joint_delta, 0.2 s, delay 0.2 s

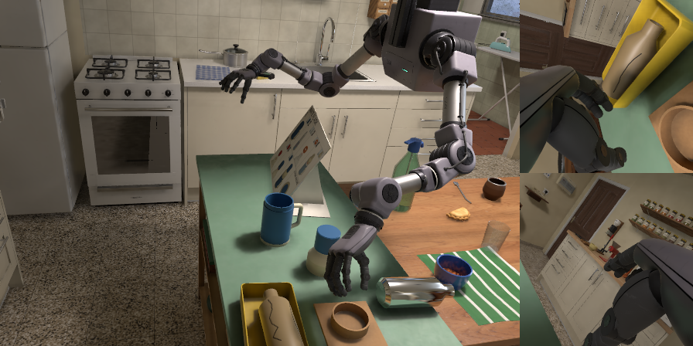R joints 21 29 96 77 -60 -44, 619 -281 1080, 41 40 -82, 58 58 57, 96, tips 15 -13 123, 26 104 125, 5 106 125, -16 107 122, -40 103 103. L joints 12 44 69 10 -47 -4, 488 723 962, -9 57 -82, -99 -15 1, 51, tips 15 -14 124, 23 -79 125, 5 -80 125, -14 -79 121, -35 -80 109. Torso joints 556. Base. Camera 856 1341 1582, -20 -86 -46, -98 18 8

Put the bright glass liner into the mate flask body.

R501500500500500500500t500500500i500502500r500499500l500500500 L502499499498500500499t500499500i500500500r500500500l500500500 B478500631
